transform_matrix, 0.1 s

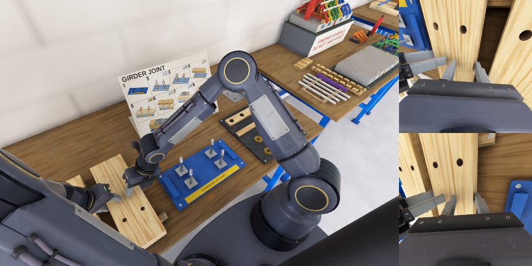R 433 154 56, 11 39 -92, 4 -92 -38, 45. L 433 242 59, 12 -39 -91, 4 92 -39, 44. Base. Camera 43 192 760, 51 -41 -76, -59 -80 3
right matrix: 0.993 0.042 0.108 0.433 -0.003 -0.923 0.386 0.154 0.116 -0.383 -0.916 0.056; gripper: 0.045
left matrix: -0.992 0.042 0.118 0.433 -0.008 0.919 -0.395 0.242 -0.125 -0.393 -0.911 0.059; gripper: 0.044
base: 0.000 0.000 0.000

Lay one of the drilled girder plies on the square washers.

right matrix: 0.993 0.051 0.110 0.431 0.000 -0.906 0.423 0.164 0.122 -0.420 -0.900 0.092; gripper: 0.042
left matrix: -0.992 0.048 0.113 0.431 -0.005 0.905 -0.424 0.233 -0.123 -0.422 -0.898 0.092; gripper: 0.042
